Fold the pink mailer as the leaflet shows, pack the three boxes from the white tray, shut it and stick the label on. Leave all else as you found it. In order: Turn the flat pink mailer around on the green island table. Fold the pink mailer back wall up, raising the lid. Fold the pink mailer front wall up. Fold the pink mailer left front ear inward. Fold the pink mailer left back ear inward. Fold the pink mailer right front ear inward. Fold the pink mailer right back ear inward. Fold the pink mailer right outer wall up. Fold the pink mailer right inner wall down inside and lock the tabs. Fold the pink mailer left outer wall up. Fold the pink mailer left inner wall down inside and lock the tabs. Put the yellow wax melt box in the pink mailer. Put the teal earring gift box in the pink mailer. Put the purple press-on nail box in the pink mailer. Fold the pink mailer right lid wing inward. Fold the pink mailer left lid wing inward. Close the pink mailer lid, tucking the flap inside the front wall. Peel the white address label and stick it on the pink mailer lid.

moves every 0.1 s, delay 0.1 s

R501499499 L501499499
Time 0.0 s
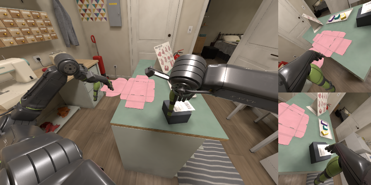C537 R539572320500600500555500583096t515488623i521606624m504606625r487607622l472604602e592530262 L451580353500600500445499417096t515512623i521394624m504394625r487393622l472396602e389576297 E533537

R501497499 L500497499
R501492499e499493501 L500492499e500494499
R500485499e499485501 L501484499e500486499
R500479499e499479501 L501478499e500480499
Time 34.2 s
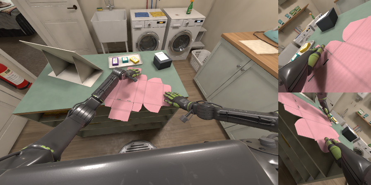C555 R559644319494599512454487588031t555604575i527643597m504655600r482645597l460623585e630563258 L488644379505599511453512413031t556396575i527356597m504345600r482355597l460377585e434603288 E494555

R497503513498502499500m499494506r501500500 L479503490498498500500i500499497
R496502521498503499500m499494507r500499501 L472502488498496500500i500500501
R493502530r500499501 L465503486499496501500i499502504
R490503536497502499500m498494507 L461504485499496501500i500501503r500501501
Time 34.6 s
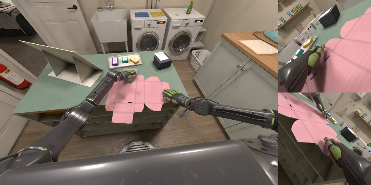C555 R557645328494599513456486589030t555604575i527643597m505654601r482645597l460623585e628568263 L477645375505599511457512411032t556396575i527356596m504344598r483355596l460377585e425606283 E494555

R486503539497502499500 L460503484498495500500m501504505
R482502541 L460504483498495500500i500501501r500501502
R479502541497501498500m499493507 L462504481498495501500i500501501
R477503539497500498500 L464504478498496501500m501505506
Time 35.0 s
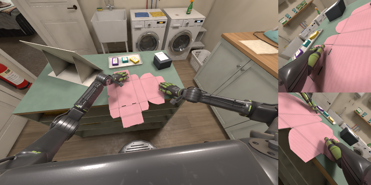C555 R550645345494599512458486590030t555604575i527643597m503654601r482645597l460623585e621576274 L461645368504599512463513408032t556396575i527355596m504344598r483354597l460377585e414609274 E494555

R475503536497499498500m500493507 L465505474498496500500m501506507r499502502
R472503534497498499500m501493508 L466505469497496500500m501506508r499503503
R469503531497498499500 L469504465497497500500i499501501r498502502
R467503527497497498500m501492509 L471505463497497501500m501508509r498501501
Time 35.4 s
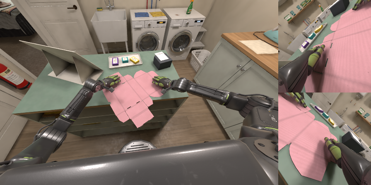C555 R539645361494599512456486589030t555604575i527643597m503654601r482645597l460623585e610582287 L447645356504599513468514406032t556396575i527355596m504343598r483355597l460377585e402610261 E494555

R465503522497496498500m501492509 L474505460i499502501m502507508r498502502
R464503519497496498500m502492509 L477505457496498500500i500503502r498502502
R463503514498495498500 L480505456m502508510r498502502
R462503511498495499500 L483505455i500501501m502509510
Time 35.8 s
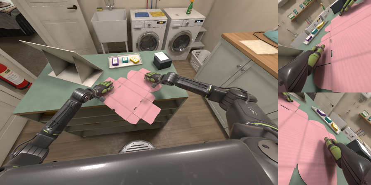C555 R523645371494599512450486586030t555604575i527643597m502654602r482645597l460623585e597585297 L436645338504599513471514405031t556396575i527357596m504344599r482355597l460377585e392608244 E494555

R460504508497495499500i500501500m504493508 L486505454i500501502m502510511
R459504505497494498500m504493507 L488505453i500500501m503511511
R457503503497494498500m504492508 L490506453496501501500
R456503501497494498500m505492508 L493506454496502501500i500502503
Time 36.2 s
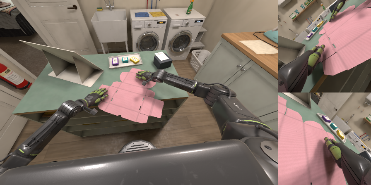C555 R506645375493599511445487582030t555604575i527644597m502653602r482645597l460623585e584587304 L431645319504599514471515405031t556396575i527356596m503345600r481355598l460377585e383601227 E494555

R459504500498494498500i500501499 L495505459m503511511
R465504499498494498500 L497505465496502501500r500501502
R474504498497495499500m506493508 L498505474m504511511
R483503498i500501499 L499505483495502500500m504511511r501501501
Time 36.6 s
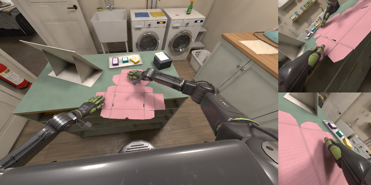C555 R494645375492599511440487579031t555604575i527645596m504654601r482645597l460623585e573588308 L430645308504599515469515406030t556396575i527357597m503345600r481355598l460377585e379592216 E494555

R491503498498498498500m505492508 L500505490i499502501m504511512r501504503
Rm505494507 Lm504512512r501505505
Rm505494506 L501506495r501500499
Rm505493506 Lr501499498
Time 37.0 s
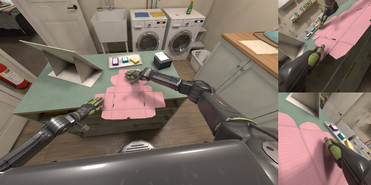C555 R492645376492599511440486579031t555604575i527645595m505654602r482645597l460623585e571588309 L430645307504599515469515406029t556396575i526358598m504347602r482357600l460377585e378590215 E494555

Rm504490509 Li500499500m504511511r501499497
R496503497497498498500m504492507 L501505492494501501500r501499497
R493503496496497498500m504492508 L500504490i501499500r501499497
R491503496496497498500m504491508 L500504488493501502500m504512512r501499497
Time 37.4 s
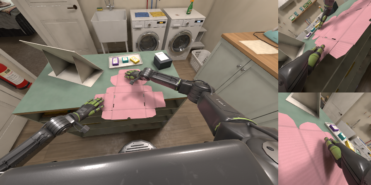C555 R490645375492599510439487578031t555604575i527645595m504653601r482645597l460623585e570588309 L430645306504599513468514406030t556396575i527357597m504346601r482356599l460377585e377589214 E494555

R490503496496497497500 L500503488493501502500i500500499m504512512r501499495
R490503496496497497500m505491509 L499504488493501501500r500498494
R492504496496497497500 L499504490r500498494
R495504496m505492508 Lm503513513r499498498
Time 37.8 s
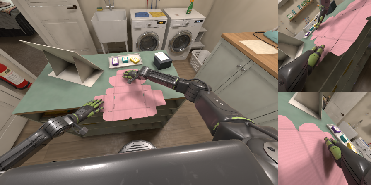C555 R487644375493599508437489577030t555604575i527645595m504653601r482645597l460623585e567587310 L429644302503599510468511406030t556396575i527357597m505345600r483355594l460377585e376586214 E494555

Rm504491509 L500505495495501501500m503514513r499498500
Lm502514514
Lr500502504
R499504497m504491510 L501504495m502515514
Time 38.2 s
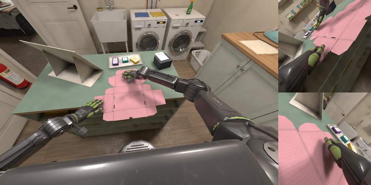C555 R486644375493599508437489577030t555604575i527645595m504653602r482645597l460623585e566587310 L429644302503599510467510406030t556396575i527357596m505345600r482354596l460377585e376586214 E494555

R499499497 L501500495m502515515
R501493497497498498500m504491510 L501495497m502515515
R507486501498496497500m503494507 L504489503495499501500m501514513
R515481506499494497500m502495505 L509485510494498501500
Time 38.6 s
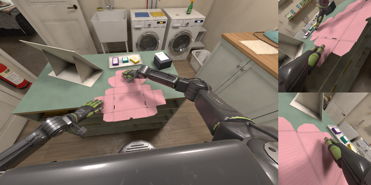C555 R488640375495600507434491574027t555604575i527645595m508647610r482645597l460623585e568585311 L431640303503600507468507405025t556396575i527357596m506355610r482355598l460377585e375585215 E494555

R527479513501490497500m499501499 L520486519493496501500m500508506
R537481518502487497500m497506493 L530487525493494501500m500504502
R542484522503485497500m496506494 L538485526493493501500m499497498
R543485523504484497500m497505494 L543483523493493501500m499492493
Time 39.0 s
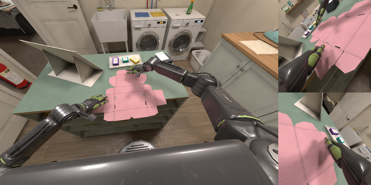C555 R502634382497600509422492562029t555604575i527645595m506651605r482645597l460623585e575579312 L442636312502600498475499403023t556396575i527357596m506360614r482355598l460377585e385602233 E494555

R544485523504483497500 L544481520493493500500m498488490
R544486522504483496500 L544480518494493500500m499490491
R542486521504484496500 L543481517494493501500m499494494
R538487519504486497500 L539483515494493501500
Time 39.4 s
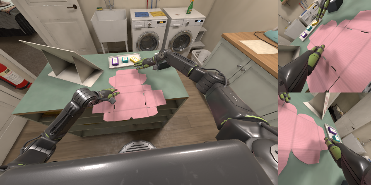C555 R522627394499599515408494538031t555604575i527645595m504653602r482645597l460623585e577575312 L463627320502599487487488402029t556396575i527357596m504348604r482355598l460377585e404612257 E494555

R528490514503489498500 L529487511495495500500m500500499
R518493508502493498500 L519492507497497500500m500501500
R508496503501496498500 L508496503m500497496
hold
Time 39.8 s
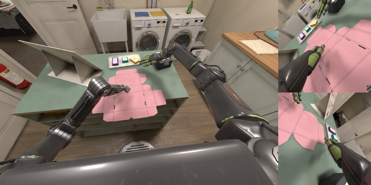C555 R529625397500599517405495529031t555604575i527645595m504653602r482645597l460623585e574572313 L470624323502599483491484402027t556396575i527357596m504351607r482355598l460377585e414612268 E494555

hold
hold
L500499499
Lm500501500
L501499499m500497496
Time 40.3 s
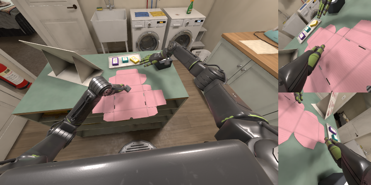C555 R529625397500599517405495529031t555604575i527645595m504653602r482645597l460623585e574572314 L470624323502599483491484402028t556396575i527357596m504350607r482355598l460377585e414612268 E494555

R501499498 Lm500496495
hold
L500500499
hold
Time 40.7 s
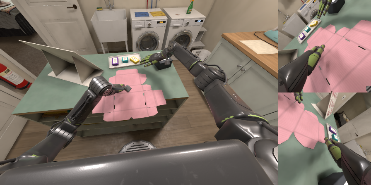C555 R530625397500599517405495529031t555604575i527645595m504653602r482645597l460623585e574573314 L470624323502599484491484402028t556396575i527357596m504350606r482355598l460377585e414612268 E494555

hold
Lt503502500i500501502m500497496
Lt518519511i499509511m500503502r500507507l500501501
Lt521547530i499518518m501514510r502550523l502518513
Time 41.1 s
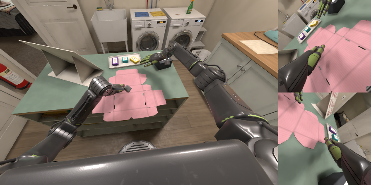C555 R530625397500599517405495529031t555604575i527645595m504653602r482645597l460623585e574573314 L470624323502599484491484402030t560400577i526358599m504351607r482356599l460378586e414612268 E494555

Lt501576544i498527521m502530516r506593504l511561515
Lt458591540i498527517m502539514r507593465l518580485
Lt445573523r505556451l514561463
Lt453543505i499511505r502515462l511525460
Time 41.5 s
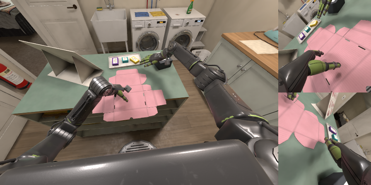C555 R530625397500599517405495529031t555604575i527645595m504653602r482645597l460623585e574573314 L470624323502599484491484402094t532499626i524390622m506392625r490460576l477460571e414613268 E494555

Lt475520497l505502481
Lt490509498r500500494
Ri500498502 Lt496504499l501500498
Rt506497500i499498502
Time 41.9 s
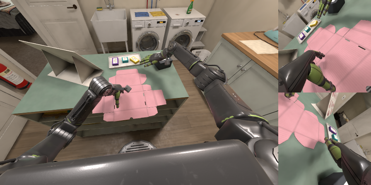C555 R530625397500599517405495529030t555604575i527645596m504653602r482645597l460623585e574573314 L470624323502599484491484402096t516512623i524394624m506393625r490460567l479461561e414613268 E494555

Rt525476510i498495505m500497503r500499501
Rt529443527i496491507m500491505r502496503l502501500
Rt506412538i495491507m500485505r504490506l505501500
Rt462397531i496490506m500481503r504489505l508501499
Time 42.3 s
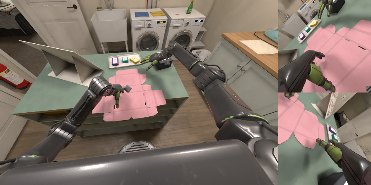C555 R530625397500599517405495529070t584554599i523636603m504644607r484640601l462624584e574573314 L470624323502599484491484402096t515512623i524394624m506393625r490460566l479461560e414612268 E494555

Rt433411509r503494502l507501499
Rt446446495r502497501
Rt470474489r501497501
Rt489490493
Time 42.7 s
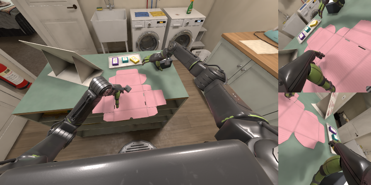C555 R530625397500599517405495529096t520467611i521630607m504630608r488633604l468625584e574573314 L470624323502599484491484402096t515512623i524394624m506393625r490460566l479461560e414612268 E494555

Rt497496495
Rt499499497 Lt500498500i500503501m500503500
R500502499501501501500t499500499 L500500499t500489501i500516501m500513500
R502506500501501502500 L500503500501500500500t500486501i500516501
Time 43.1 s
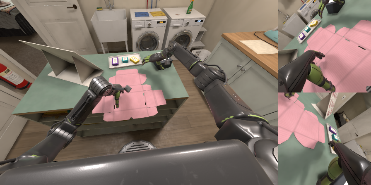C555 R530626397499598518405494530096t516464606i521630607m504630608r488631605l469625583e574573313 L470624323502599484491484402088t516506624i524404626m506401625r490460566l479461560e414613268 E494555

R503509501501501502500 L500508500502499500500t500487501i500512500m500513500
R503510501501501502500 L501511500503499500500t499494500m500505500
R501506500 L501510500m500501500
R500502499 L500509500502500500500t500499500m500502500
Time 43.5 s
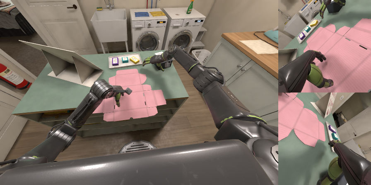C555 R531630398497598519405491531096t515464606i521630607m504630608r488631605l469625583e573575313 L470629324502599487492487401072t515497624i524411625m506408625r490460566l479461560e414614265 E494555

R499499498501500500500 L500507500t500499500
L500504499
L500503499
L499504499
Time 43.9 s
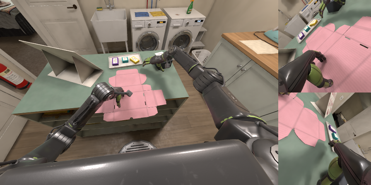C555 R531630398497598519405491531096t515464606i521630607m504630608r488631605l469625583e574576313 L471631324502599488492488401071t515496624i524411625m506410625r490460566l479461560e413615263 E494555

L499504499
R500498499 L499503499
L500503499
L500503499
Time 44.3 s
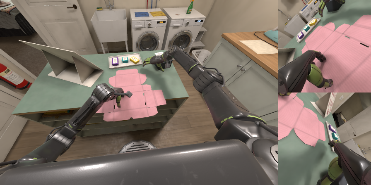C555 R531630398497598519405491531096t515464606i521630607m504630608r488631605l469625583e574575313 L470633324502599488492488401070t515496624i524411625m506411624r490460566l479461560e413615262 E494555

L500504499
Lm500499501
L500504498
Lm500498502
hold
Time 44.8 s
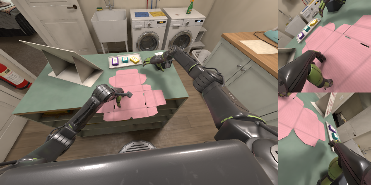C555 R531630399497598519405491531096t515464606i521630607m504630608r488631605l469625583e574575313 L470633325502599489492490401069t515496624i523411625m506413625r490460566l479461560e413615262 E494555

Li500499500m500497502
hold
Lm500496502
Lm501495502
R499499499
hold
R499498499 Lm501494501
R499498499
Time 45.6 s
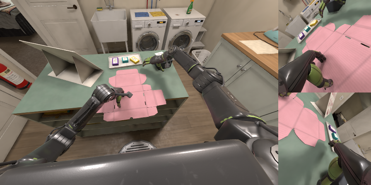C555 R531630399497598519405491531096t515464606i521630607m504630608r488631605l469625583e573575313 L470633325502599490492490401069t515496624i523411625m506413625r490460566l479461560e413615262 E494555

hold
Lm500493502
L500505497501500500500
L500506496505500500500m500493502
L500507495508500501500m501492501
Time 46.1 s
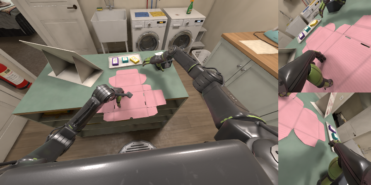C555 R530630399497598519405491531096t515464606i521630607m504630608r488631605l469625583e573575313 L470633325502600495493495400069t515496624i523411625m506412625r490460566l479461560e412616260 E494555

L500507495511501502500
L500505495513501502500
L500504495513500502500
L500505495513500502500
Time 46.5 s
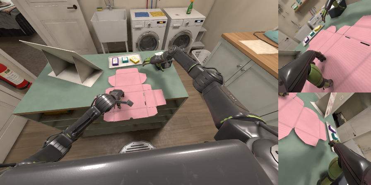C555 R530630399497598519405491531096t515464606i521630607m504630608r488631605l469625583e573575313 L471634324500599511492511401072t515496624i523411625m507408626r490460566l479461560e409617253 E494555

L500505496512500502500m500497500
L500505497509500501500m500498500
L500504498506501501500m500499500
hold
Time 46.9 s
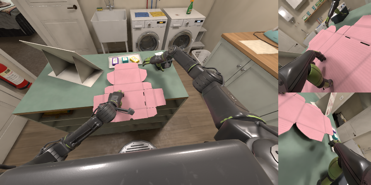C555 R530630399497598519405491531096t515464606i521630607m504630608r488631605l469625583e573575314 L471634323498596527492527404072t515496624i523411625m507407626r490460566l479461560e408618247 E494555

Lm500501500
hold
L499504499m500502500
R499499499 Lt500498500
R494500498 Lm500503500
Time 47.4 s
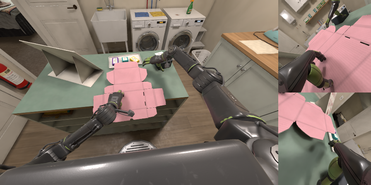C555 R530630399497598519405491531096t515464606i521630607m504630608r488631605l469625583e573575313 L471634323498596528491528404072t515496624i523411625m506407625r490460566l479461560e407618247 E494555

R487500497 Lt500498501
R479501496 Lm500504501
R473501496e490499503
R470500495 Lm500503500
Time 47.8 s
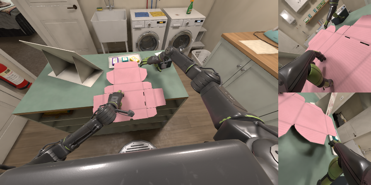C555 R522631398497598519405491531096t515464606i521630607m504630608r488631605l469625583e570576314 L471633323498596529491528404072t515496625i523411625m506408626r490460566l479461560e407618247 E494555

R472496494 Lt500496500i500502500r500500499l500500499
R480491493 Lt500490500i500505501m500505500r500500497l500500498
R487485492 L500504499499500500500t500484500i500508501m500507500l501500497
R495480493500499500500 L500505500497500500500t499486499i500506500r500500497
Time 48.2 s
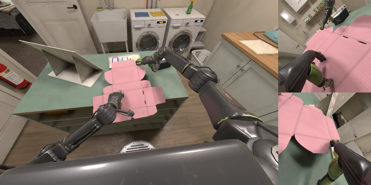C555 R513626395497598519405491531096t515464606i520629607m504630608r488631605l469625583e570575315 L471633323498596528491528404062t516490625i523414626m506412625r490460564l479461558e408618247 E494555

R499479493 L500506501495500499500t499492500i500503500m500505500r500500497l501499497
R500483495i501501500 L499507501492500499500t499499500i500501500m500501500r500500497
R500488496 L499508502489500499500t499503500i500499500r500500497l500500498
R497488495500499501500 L499510502487500499500t499505500i500498500m500499501r500499498l500500498
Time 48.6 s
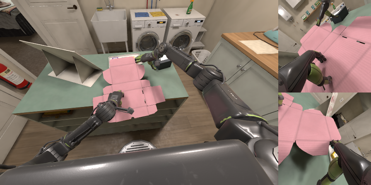C555 R513620393497598519405491531096t515464606i521629608m504630608r488631605l469625583e573573315 L471634324500598518492518402057t516487625i523415626m506414625r490460561l479460555e409618251 E494555

R494485492500498501500 L499511502486500499500t500506500l500499499e503496515
R490477486499497502500 L499513501485500499500t499506500m501498501r500498500l500499500
R487471481499497502500i501502498 L499514500486500499500i501497500r500499502l500500502
R486469476499496502500i501503498e513489499 L500514498489501500500t498507500m501497501
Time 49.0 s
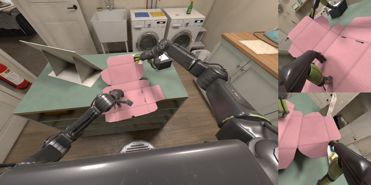C555 R509612388494598518404490528096t515464606i520628609m504630608r488631605l469625583e577570314 L470634325502600504493504400059t517488625i522414625m505414624r490459560l478460555e410616257 E494555

R487469473499496502500i502504497e514487499 L501514496492501500500r500501503l501501502
R488470471498495503500 L501514495i501499500l501501502
R489473470498495503500i502504497
R491477474499496502500i502504497 Lr500500501
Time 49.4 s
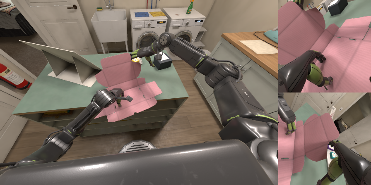C555 R505600376490598515403487523096t515464606i520629608m504630608r488631605l469625583e584566312 L470634326502600500494500400064t517490625i523410625m504413624r490460563l479461557e411616258 E494555

R493484481 Lr500500501l500500501
R497496495i503503497 Lm502499501
R501508509500500499500
R505519522501502498500 Lr500500501
